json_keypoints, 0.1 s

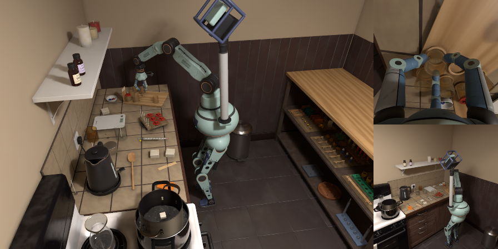R 487 -374 969, 1 -1 -100, 35 94 0, 38, tips 0 -27 147, 24 13 147, -23 14 146. Base. Camera 328 1704 2034, -8 -81 -57, -99 11 -2
{"arm": {"points": [486.2, -372.8, 1089.4, 477.0, -401.0, 969.5, 497.3, -346.2, 969.3], "thumb": [0.0, -27.5, 146.7], "index": [23.6, 13.5, 146.7], "middle": [-23.2, 13.7, 146.1]}, "base": [0.0, 0.0, 0.000]}

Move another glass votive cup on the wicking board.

{"arm": {"points": [486.0, -372.8, 1088.7, 475.9, -403.1, 968.8, 497.9, -344.1, 968.6], "thumb": [0.0, -30.5, 146.7], "index": [26.6, 15.5, 146.7], "middle": [-25.2, 15.7, 146.1]}, "base": [0.0, -0.1, 0.000]}
